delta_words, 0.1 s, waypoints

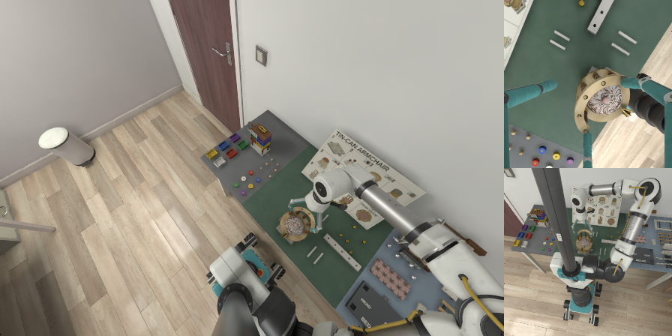R 230 776 173, 1 100 -6, -75 -3 -66, 112, tips 0 -61 199, 57 32 199, -53 30 199. Base. Camera 1774, 0 89 45, 100 0 0

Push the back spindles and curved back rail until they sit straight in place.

R right 2 down 8 away 2 tipaway 3 close 16t500500500i481494503m499499501 B500500500
